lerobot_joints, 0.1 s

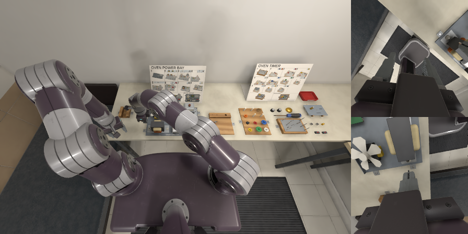R joints -47 70 7 58 0 46 138, 418 201 138, -1 -1 -100, -100 1 1, 2. L joints 29 13 43 111 0 13 -1, 307 328 207, 0 0 -100, 47 -88 0, 64. Torso joints 904. Base. Camera 8 3 907, 50 -1 -87, -1 -100 0
{"right_j1.pos": -47.2, "right_j2.pos": 70.0, "right_j3.pos": 6.9, "right_j4.pos": 57.6, "right_j5.pos": 0.2, "right_j6.pos": 45.9, "right_j7.pos": 137.6, "right_grip.pos": 2, "left_j1.pos": 29.1, "left_j2.pos": 12.5, "left_j3.pos": 43.3, "left_j4.pos": 111.1, "left_j5.pos": -0.2, "left_j6.pos": 12.7, "left_j7.pos": -1.1, "left_grip.pos": 68, "t1.pos": 904.2, "forward.pos": 0.0, "left.pos": 0.0, "turn_left.pos": 0.0}

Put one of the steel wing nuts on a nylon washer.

{"right_j1.pos": -47.9, "right_j2.pos": 78.2, "right_j3.pos": 6.1, "right_j4.pos": 51.0, "right_j5.pos": 0.5, "right_j6.pos": 44.4, "right_j7.pos": 138.0, "right_grip.pos": 0, "left_j1.pos": 29.0, "left_j2.pos": 12.5, "left_j3.pos": 43.3, "left_j4.pos": 111.1, "left_j5.pos": -0.1, "left_j6.pos": 12.8, "left_j7.pos": -1.1, "left_grip.pos": 68, "t1.pos": 904.3, "forward.pos": -0.1, "left.pos": 0.1, "turn_left.pos": 0.0}
